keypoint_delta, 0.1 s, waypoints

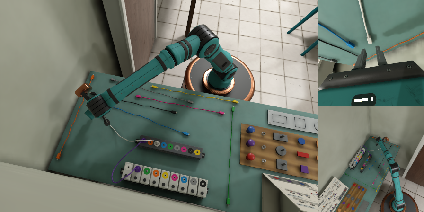R -322 946 412, -36 88 30, -64 0 -77, 28. Camera 1002, 2 91 42, 100 -2 0

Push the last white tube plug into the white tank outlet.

R532564472444440548443440549
